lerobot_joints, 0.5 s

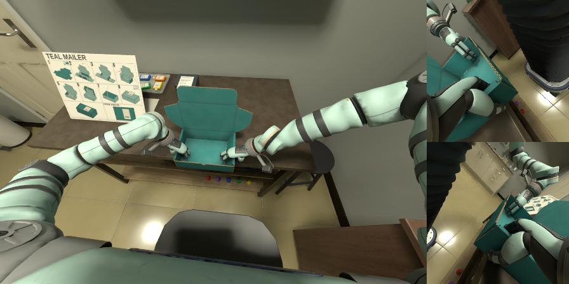R joints 98 44 -122 111 41 -2 42, 381 -36 24, 0 8 -100, 8 99 8, 25, tips 13 27 103, 17 62 105, 4 68 104. L joints 36 54 -41 113 98 -89 -10, 388 190 16, -1 25 -97, -5 97 25, 4, tips 13 -37 103, 16 -53 102, 3 -55 103. Torso joints 246. Base. Head 6 50. Camera 127 7 559, 54 7 -84, 10 -99 -1
{"right_j1.pos": 98.4, "right_j2.pos": 44.3, "right_j3.pos": -122.4, "right_j4.pos": 111.1, "right_j5.pos": 41.2, "right_j6.pos": -2.2, "right_j7.pos": 41.8, "right_grip.pos": 31, "right_thumb_x.pos": 12.7, "right_thumb_y.pos": 27.0, "right_thumb_z.pos": 103.2, "right_index_x.pos": 17.2, "right_index_y.pos": 62.1, "right_index_z.pos": 104.7, "right_middle_x.pos": 3.7, "right_middle_y.pos": 67.8, "right_middle_z.pos": 104.2, "left_j1.pos": 35.6, "left_j2.pos": 54.0, "left_j3.pos": -41.3, "left_j4.pos": 113.1, "left_j5.pos": 97.9, "left_j6.pos": -88.9, "left_j7.pos": -9.7, "left_grip.pos": 5, "left_thumb_x.pos": 13.2, "left_thumb_y.pos": -37.2, "left_thumb_z.pos": 103.5, "left_index_x.pos": 16.4, "left_index_y.pos": -52.5, "left_index_z.pos": 102.5, "left_middle_x.pos": 3.5, "left_middle_y.pos": -54.7, "left_middle_z.pos": 102.7, "t1.pos": 246.2, "forward.pos": 0.0, "left.pos": 0.0, "turn_left.pos": 0.0, "pan.pos": 5.9, "tilt.pos": 50.1}

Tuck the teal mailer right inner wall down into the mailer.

{"right_j1.pos": 99.2, "right_j2.pos": 44.5, "right_j3.pos": -122.9, "right_j4.pos": 111.1, "right_j5.pos": 41.2, "right_j6.pos": -1.3, "right_j7.pos": 41.8, "right_grip.pos": 4, "right_thumb_x.pos": 17.8, "right_thumb_y.pos": 61.7, "right_thumb_z.pos": 85.9, "right_index_x.pos": 17.2, "right_index_y.pos": 46.1, "right_index_z.pos": 100.7, "right_middle_x.pos": 3.7, "right_middle_y.pos": 58.8, "right_middle_z.pos": 102.2, "left_j1.pos": 35.3, "left_j2.pos": 53.2, "left_j3.pos": -42.0, "left_j4.pos": 112.0, "left_j5.pos": 96.5, "left_j6.pos": -88.8, "left_j7.pos": -10.0, "left_grip.pos": 0, "left_thumb_x.pos": 17.6, "left_thumb_y.pos": -68.8, "left_thumb_z.pos": 83.3, "left_index_x.pos": 16.5, "left_index_y.pos": -39.3, "left_index_z.pos": 98.2, "left_middle_x.pos": 3.7, "left_middle_y.pos": -52.9, "left_middle_z.pos": 101.5, "t1.pos": 245.6, "forward.pos": 0.1, "left.pos": 0.0, "turn_left.pos": 0.0, "pan.pos": 5.9, "tilt.pos": 50.1}
